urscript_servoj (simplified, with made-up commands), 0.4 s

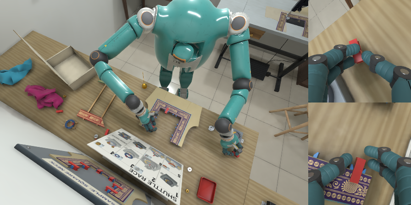R joints 64 62 -59 99 84 -54 43, 529 -160 42, 25 45 -86, 96 -1 27, 19, tips 0 -19 146, 12 15 146, -12 19 147. L joints 61 28 -33 72 6 -98 143, 646 288 48, 41 53 -74, 48 -82 -31, 5, tips 0 12 145, 12 -8 145, -12 -14 147. Torso joints 470. Base. Camera 742 -144 858, -41 -3 -91, -7 100 0
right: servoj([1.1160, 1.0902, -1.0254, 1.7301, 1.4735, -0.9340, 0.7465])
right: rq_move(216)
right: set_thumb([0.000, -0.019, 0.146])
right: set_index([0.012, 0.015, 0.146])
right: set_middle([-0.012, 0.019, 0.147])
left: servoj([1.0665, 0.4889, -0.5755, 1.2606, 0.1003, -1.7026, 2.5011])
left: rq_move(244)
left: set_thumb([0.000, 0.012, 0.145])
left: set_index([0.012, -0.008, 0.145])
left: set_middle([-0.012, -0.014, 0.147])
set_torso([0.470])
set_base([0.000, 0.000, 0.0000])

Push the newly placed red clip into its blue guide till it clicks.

right: servoj([1.1318, 1.0621, -1.0299, 1.7092, 1.4641, -0.9421, 0.7562])
right: rq_move(213)
right: set_thumb([0.000, -0.020, 0.145])
right: set_index([0.012, 0.018, 0.146])
right: set_middle([-0.012, 0.018, 0.147])
left: servoj([1.0666, 0.4890, -0.5753, 1.2597, 0.1006, -1.7017, 2.5008])
left: rq_move(255)
left: set_thumb([0.000, 0.009, 0.144])
left: set_index([0.012, -0.008, 0.146])
left: set_middle([-0.012, -0.009, 0.145])
set_base([0.000, 0.000, 0.0001])
